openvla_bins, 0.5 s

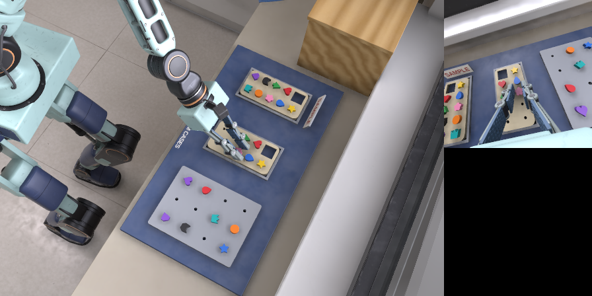R 38 0 1149, 51 59 62, -48 80 -37, 19. Camera 1098, 2 -41 -91

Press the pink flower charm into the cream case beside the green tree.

128 130 132 128 128 128 0
